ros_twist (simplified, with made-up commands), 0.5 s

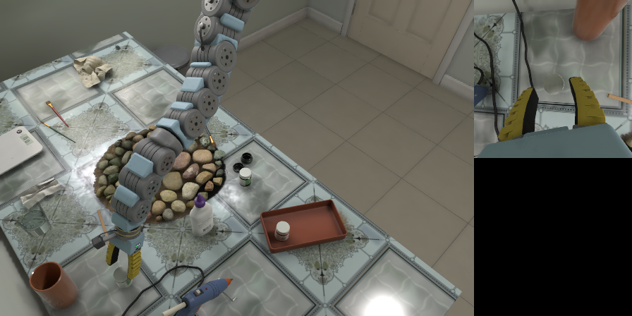R 745 230 76, 41 15 -90, 34 -94 0, 59. Base. Camera 773 785 1085, -40 -51 -76, -79 61 1

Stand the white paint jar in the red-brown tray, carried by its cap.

twist: {linear: {x: 0.020, y: 0.007, z: -0.044}, angular: {x: 0.00, y: 0.00, z: 0.00}}
gripper: {position: 0.059}
cmd_vel: {linear: {x: 0.000, y: 0.000}, angular: {z: 0.000}}
